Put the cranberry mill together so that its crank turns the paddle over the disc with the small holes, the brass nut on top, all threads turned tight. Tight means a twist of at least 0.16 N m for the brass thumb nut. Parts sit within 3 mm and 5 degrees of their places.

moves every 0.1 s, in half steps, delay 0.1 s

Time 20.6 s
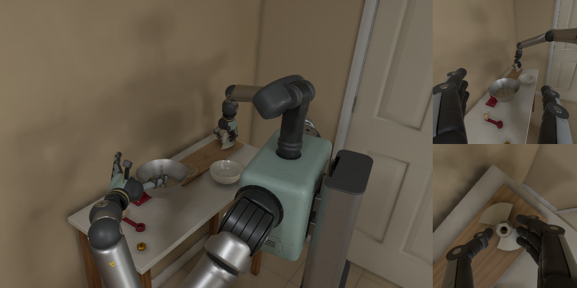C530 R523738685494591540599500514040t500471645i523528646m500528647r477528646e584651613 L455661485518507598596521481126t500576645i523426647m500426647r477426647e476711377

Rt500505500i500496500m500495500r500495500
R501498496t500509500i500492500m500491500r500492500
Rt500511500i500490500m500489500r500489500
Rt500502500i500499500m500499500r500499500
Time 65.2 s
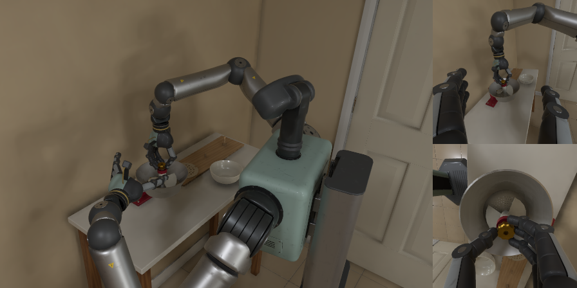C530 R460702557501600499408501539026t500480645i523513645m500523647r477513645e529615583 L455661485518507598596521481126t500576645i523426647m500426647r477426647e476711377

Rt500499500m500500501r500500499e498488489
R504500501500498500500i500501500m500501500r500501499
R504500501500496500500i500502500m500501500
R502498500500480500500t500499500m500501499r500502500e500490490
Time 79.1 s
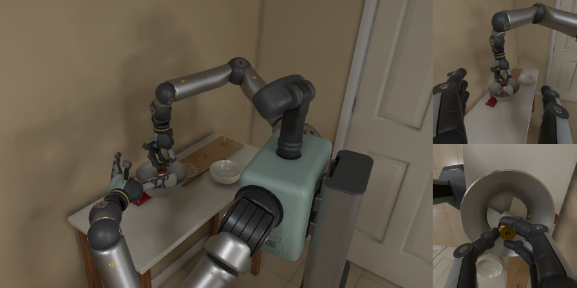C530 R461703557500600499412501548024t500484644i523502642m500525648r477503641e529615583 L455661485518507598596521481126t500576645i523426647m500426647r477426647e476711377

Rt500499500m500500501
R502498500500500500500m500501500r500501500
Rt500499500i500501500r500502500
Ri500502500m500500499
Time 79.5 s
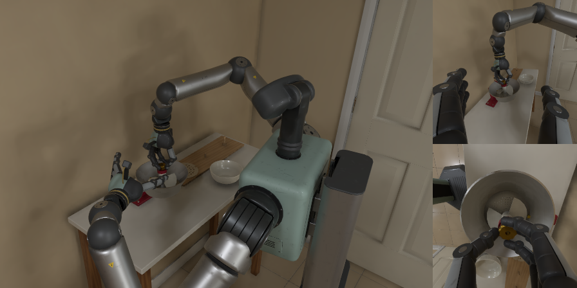C530 R461703557500600498412501547028t500482644i523502641m500527648r477504641e530615583 L455661485518507598596521481126t500576645i523426647m500426647r477426647e476711377

Rt500497500i500504501m500502500r500504501
R504494501t500493500i500514503m500505499r500514503
R502472500500502500500t500487500i500524504m500507499r500524504e505474485
R504448501t500487501i500532504m500509499r500528504e512458476
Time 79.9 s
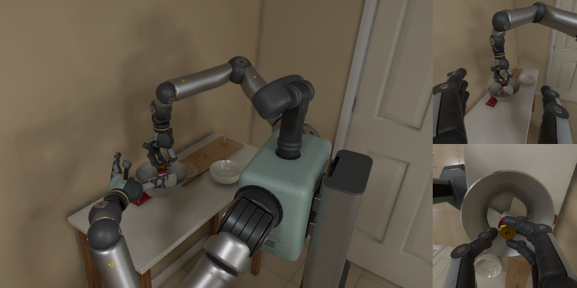C530 R461700557500600499412501548038t500476644i523514644m500531647r477516644e530613582 L455661485518507598596521481126t500576645i523426647m500426647r477426647e476711377

R506436499500500502500t500487500i500523502m500509499e518460481
R513438498501494504500t500488500i500515501m500510499r500514501
R527452495504486511500m500506500
R542466491505478515500m500503500
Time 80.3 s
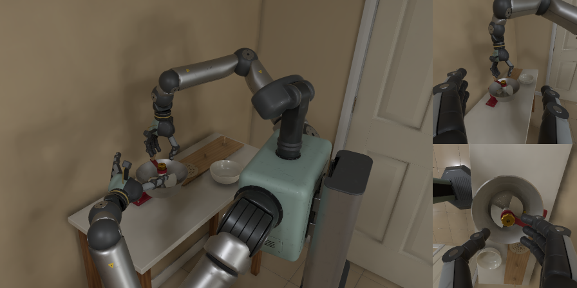C530 R463688556496600500410496543062t500462645i523538646m500542646r477537646e537605581 L455661485518507598596521481126t500576645i523426647m500426647r477426647e476711377

R550474490505474515500m500499500
R551480488507472516500m500498500
R551484487509472516500m500497500
R551484488509472516500e559492520
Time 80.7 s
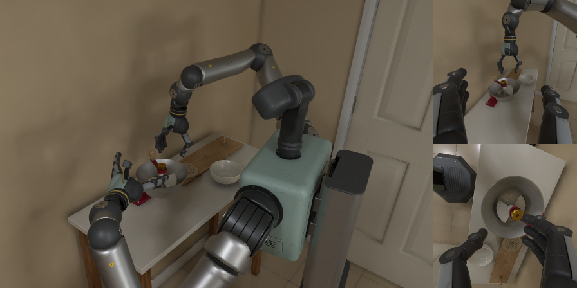C530 R472684554485599503405485526064t500460645i523539646m500541647r477539646e547603586 L455661485518507598596521481126t500576645i523426647m500426647r477426647e476711377

R549486488511472516500m500498500
R551488488511474516500
R553488487512474514500
R553488487512474514500
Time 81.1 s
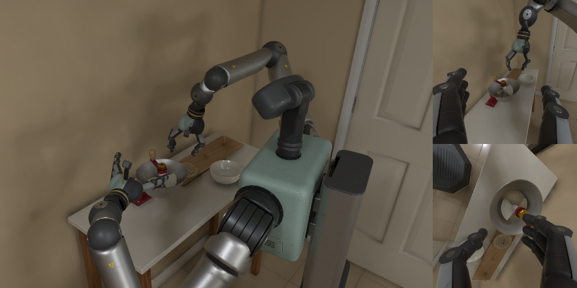C530 R484681551470595507405470501062t500460645i523539646m500539647r477539646e564602592 L455661485518507598596521481126t500576645i523426647m500426647r477426647e476711377

R547490488510480512500
R538492490509486508500
R523496494506492503500
R509498497e509496497
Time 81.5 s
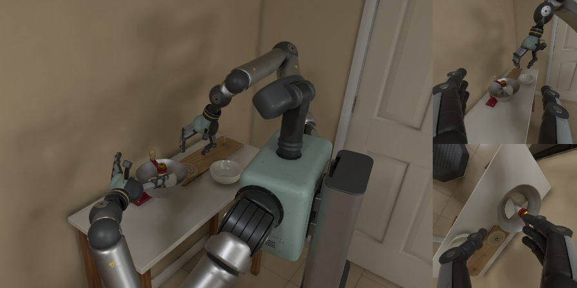C530 R492679550462592509408464488062t500460645i523539646m500539647r477539646e571603594 L455661485518507598596521481126t500576645i523426647m500426647r477426647e476711377

hold
hold
hold
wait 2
R502498498
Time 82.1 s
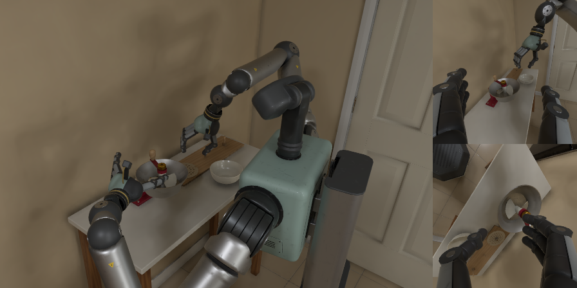C530 R492679550463592509407464488062t500460645i523539646m500539647r477539646e572602594 L455661485518507598596521481126t500576645i523426647m500426647r477426647e476711377

hold
hold
hold
hold
hold
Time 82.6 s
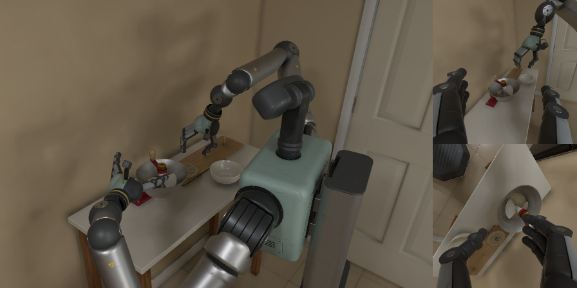C530 R492679549463592509407464488062t500460645i523539646m500539647r477539646e572602593 L455661485518507598596521481126t500576645i523426647m500426647r477426647e476711377

hold
hold
hold
hold
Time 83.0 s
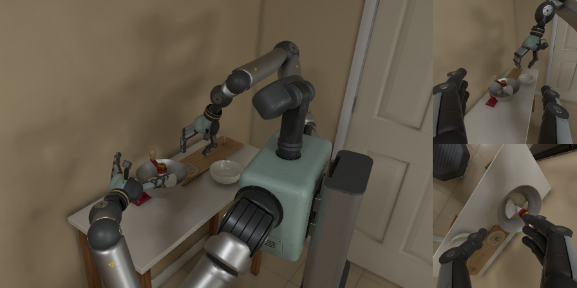C530 R492679549463592509407464488062t500460645i523539646m500539647r477539646e572602593 L455661485518507598596521481126t500576645i523426647m500426647r477426647e476711377

done
